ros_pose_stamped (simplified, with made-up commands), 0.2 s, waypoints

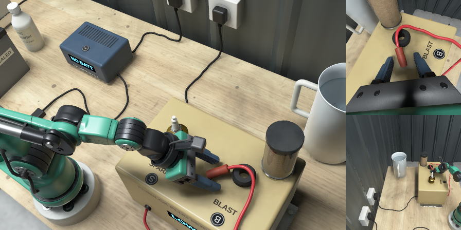R 151 -302 1091, 35 -54 -76, -84 -55 0, 42. Camera -75 -465 1679, 41 41 -82, 57 -81 -12
pose: {position: {x: 0.1515, y: -0.3024, z: 1.0911}, orientation: {x: 0.826, y: -0.447, z: 0.301, w: 0.164}}
gripper: {position: 0.0422}

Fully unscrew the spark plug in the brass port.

pose: {position: {x: 0.1519, y: -0.3020, z: 1.0968}, orientation: {x: 0.833, y: -0.443, z: 0.291, w: 0.159}}
